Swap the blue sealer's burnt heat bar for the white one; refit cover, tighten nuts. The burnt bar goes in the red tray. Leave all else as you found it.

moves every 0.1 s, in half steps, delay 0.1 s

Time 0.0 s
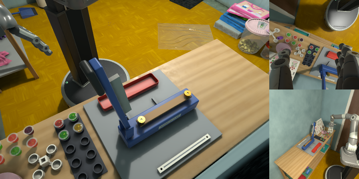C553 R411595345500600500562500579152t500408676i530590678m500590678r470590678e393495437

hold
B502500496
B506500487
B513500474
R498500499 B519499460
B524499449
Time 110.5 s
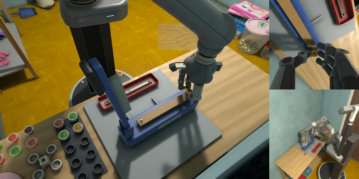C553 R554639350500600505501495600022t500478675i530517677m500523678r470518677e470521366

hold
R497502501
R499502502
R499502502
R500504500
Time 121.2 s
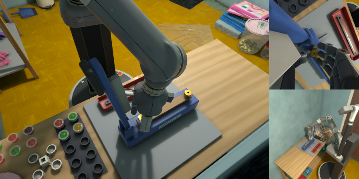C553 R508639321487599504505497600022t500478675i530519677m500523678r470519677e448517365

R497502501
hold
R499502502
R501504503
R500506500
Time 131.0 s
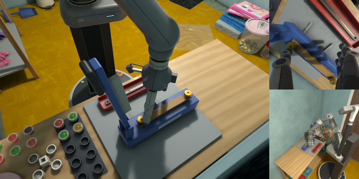C553 R518643339497599488530513595152t500412678i530591678m500591678r470591678e451507373

R466506517t500501500
R479504515
Rt500504502
Rt500505502
hold
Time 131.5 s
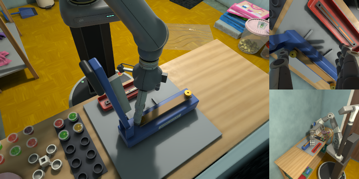C553 R510643340497599489531512594152t500405675i530591678m500591678r470591678e447505375

R500502504t500505503
R497502517t500505503
R498502529t500506503
R505502534t500508503
R516504531
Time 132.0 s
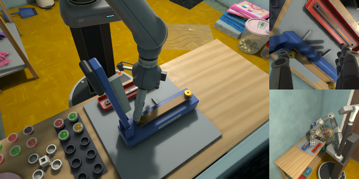C553 R510643342497599489531512594152t500404675i530591678m500591678r470591678e447504376

R529504522t500508503
R536504510t500508503
R535504496t500508503
R529506483
R519506474t500504502
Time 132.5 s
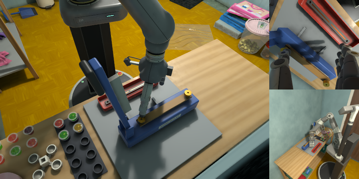C553 R516643347496599488532513594152t500410676i530591678m500591678r470591678e452504376

R508506468t500502501
R495508466t500501501
R483508471t500499500
R471508478t500498500
R462508489t500496499
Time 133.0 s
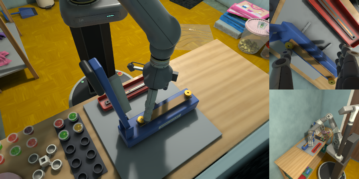C553 R518643341496599488531513594152t500413678i530591678m500591678r470591678e453507374

R457508504t500496498
R464508516t500498499e469500500
R479506527
R492504532
R504502535t500505502
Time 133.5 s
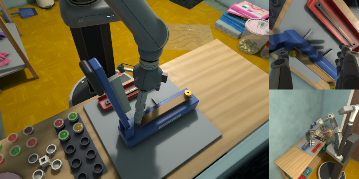C553 R510643341497599488530512595152t500404675i530591678m500591678r470591678e447505375

R514498530
R513490520t500508503
R507480507t500508503
R505466503
R511456505t500500501
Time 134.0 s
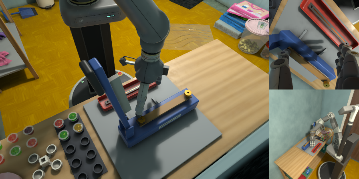C553 R512641347497599489531511594152t500409676i530591678m500591678r470591678e448502377

R541466518t500497500
R568482530t500497499
R586494536
R591498540e560520487
R591500542
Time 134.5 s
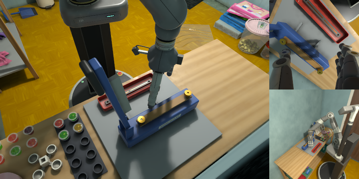C553 R523634352497599490531510594152t500407676i530591678m500591678r470591678e455501380

R591502542
R589500539
R583500537
R573500534
R565500528
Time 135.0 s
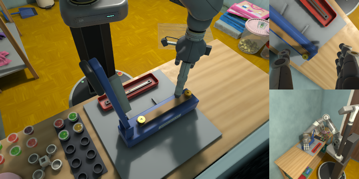C553 R547634363496599490531511594152t500407676i530591678m500591678r470591678e473507379

R554500524
R542500519
R529498513e518514497
R520500510e512512496
R510500504
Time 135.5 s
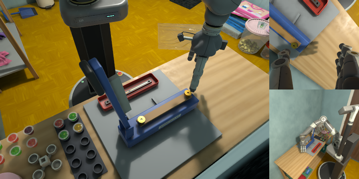C553 R563634371497599490531511594152t500407676i530591678m500591678r470591678e483511379

hold
hold
hold
hold
hold
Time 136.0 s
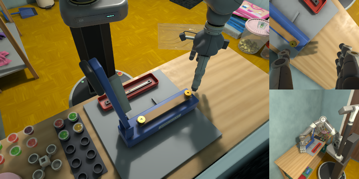C553 R565634371497599490531511594152t500407676i530591678m500591678r470591678e484512379

hold
hold
hold
R498500499
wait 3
R502518513
R502534523
R502536520
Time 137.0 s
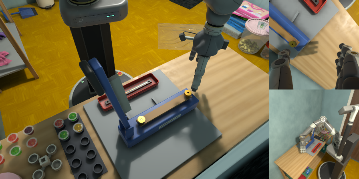C553 R565635372497599490531510594152t500407676i530591678m500591678r470591678e484512379

R501530510
R499522502
R499514497
R501510487
R501508472t500502501
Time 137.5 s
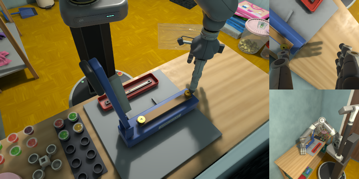C553 R565642375497599489531512594152t500406675i530591678m500591678r470591678e488515379

R493506465
R482506468
R470506479
R466504491
R465504504t500502501
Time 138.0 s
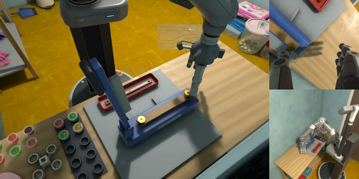C553 R563643368497599488530512595152t500406675i530591678m500591678r470591678e485515377

R471502517t500503501
R480502528
R491502534t500505502
R504502535
R518500532t500507503
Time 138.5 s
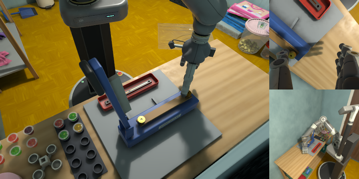C553 R556643371497599489531511594152t500404674i530591678m500591678r470591678e482512378

R529500522t500508504e517514496
R536502510t500509504
R536504494
R532506482t500507503
R520506472
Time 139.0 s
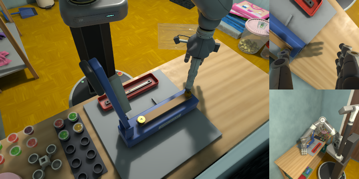C553 R563642376496599488533512594152t500408676i530591678m500591678r470591678e487514379

R507506466
R493508465t500502501
R482508468t500499500
R470510477
R461508490t500498499
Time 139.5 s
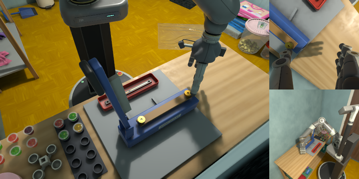C553 R565642370497599488531513594152t500413678i530591678m500591678r470591678e487516378

R461506506t500499500
R468504518t500501500
R480502528t500503501
R492502532
R505502534t500505502
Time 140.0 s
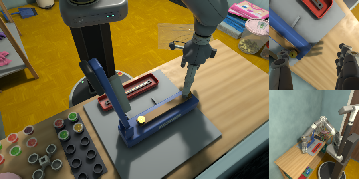C553 R556643370497599489531512594152t500404675i530591678m500591678r470591678e482512377

R519502530t500506503
R530500521t500508503
R536502510t500509504
R536504494
R529506483t500507503
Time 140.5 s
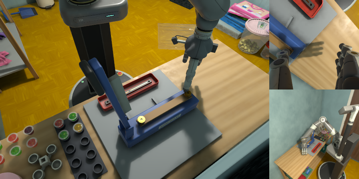C553 R560643376496599489533512594152t500405675i530591678m500591678r470591678e486513380

R520506472e500526481
R509506466
R494506464
R481508470t500501501
R471508478t500499500
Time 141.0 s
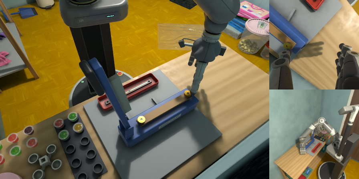C553 R565642371496599488531513594152t500412678i530591678m500591678r470591678e488516378

R462508489t500498500
R462508505t500499500
R468506518
R480502525
R488502530t500505502
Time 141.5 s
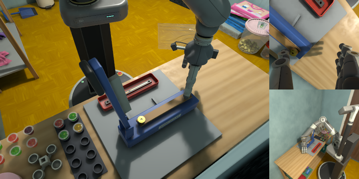C553 R558643369497599488530512595152t500405675i530591678m500591678r470591678e482513377

R496502521
R501502510t500506502
Rt500506502
Rt500506502
Rt500506502
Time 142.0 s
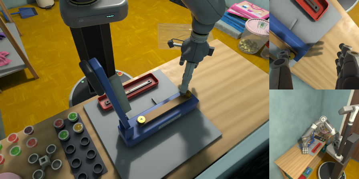C553 R556643373497599489532511594152t500406675i530591678m500591678r470591678e482512378

R503500502
Rt500506503
hold
R506500506
R512502515
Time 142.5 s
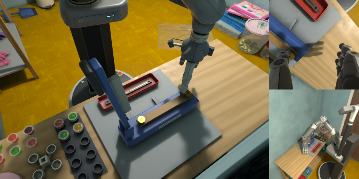C553 R556643373497599489532511594152t500407675i530591678m500591678r470591678e482512378

R521502523
R531502519
R538502507503496499500
R544500494
R545500483t500509504
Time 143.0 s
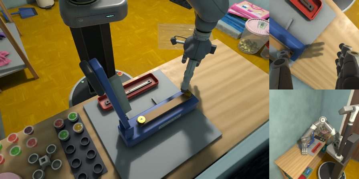C553 R559644376495599490536512593152t500405675i530591678m500591678r470591678e486513379

R535502477
R521506470t500511505
R495502466t500501501e483512478
R483502466t500497499
R475506473t500491496
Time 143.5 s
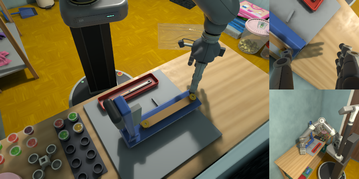C553 R565643371496599489533512594151t500417680i530591678m500591678r470591678e488516378

R462510481t500487494
R454512490t500483493
R461510499t500481492
R480502521t500490495
R495500535t500494497
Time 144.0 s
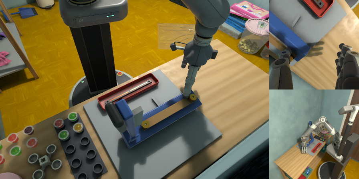C553 R557644369497599489531511594152t500408676i530591678m500591678r470591678e482514377

R508500533t500501500
R518498528t500504502
R513488517t500505503
R509474505t500505503
R501468498t500505503
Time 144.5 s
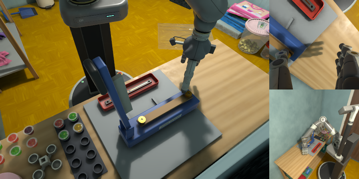C553 R558643376496599490532511594152t500403673i530591678m500591678r470591678e483512379

R497464498t500503501
R498466499t500501500
R500472500
R500486500
R500496500
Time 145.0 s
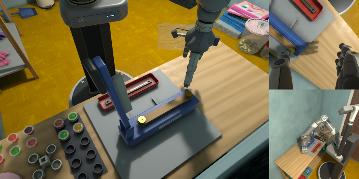C553 R558634376497599490531510595152t500408676i530591678m500591678r470591678e480507381

hold
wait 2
Ri500506497r500506497
Ri500516492r500516492
Ri500522488r500522488
Ri500527482r500527482
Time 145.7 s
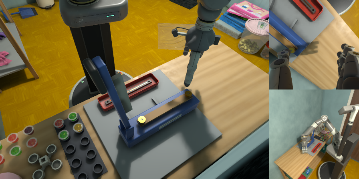C553 R558633376497599490531510595152t500408676i530601674m500591678r470601674e480507382

hold
Ri500512490r500512490
hold
hold
R498500487503488499500t500505500m500495500
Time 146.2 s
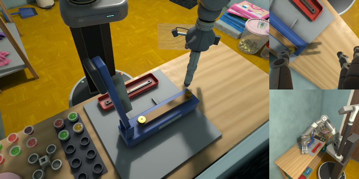C553 R558633376497599490531510595152t500407676i530624657m500591678r470624657e480507382

R494502475504474500500t500512500m500488500e480514478
R492502471504470500500t500512500m500488500
R494504472504472500500t500511500m500489500
R495502474504472500500t500508500m500489500
R495502474506472501500t500507500m500489500
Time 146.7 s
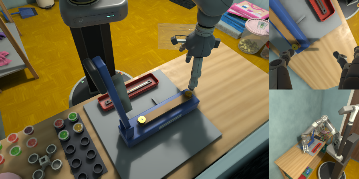C553 R557634370498600494508507599131t500421676i530624657m500576678r470625657e476510377

R494502472506472501500t500506500m500489500
R494504472506472499500t500506500m500489500
R495504474506472499500t500507499m500489500
R495502474504470500500t500508499m500488500
R496502472504470500500t500508499m500488500
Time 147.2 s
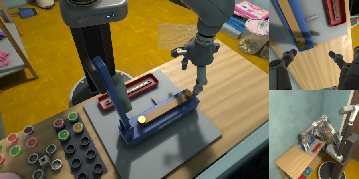C553 R556635363499600499483501599107t500430677i530624657m500560678r470625657e472514372

R495504474504472500500t500508500m500488500
R494502472504472500500t500509500m500488500
R495502474504474500500t500510500m500488500
R495502474503484499500t500510500m500488500
R495504474t500509500m500488500
